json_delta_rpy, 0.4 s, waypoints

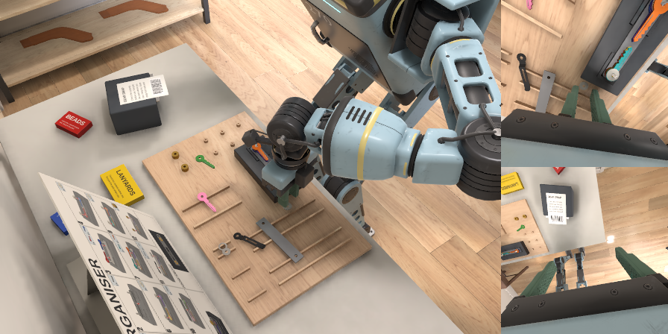R 438 -249 339, 0 0 -100, 0 -100 0, 110. L 438 276 50, 0 0 -100, -96 -26 0, 23. Base. Camera 800 732 860, -33 -54 -78, -84 55 -3

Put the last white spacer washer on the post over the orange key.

{"right": {"position": {"x": 0.0, "y": 0.0, "z": -0.1}}, "left": {"position": {"x": 1.9, "y": -0.6, "z": -28.1}, "rotation": {"roll": 0.0, "pitch": 0.0, "yaw": 0.1}}, "base": {"forward": 0.1, "left": 0.0, "turn_left": 0.0}}
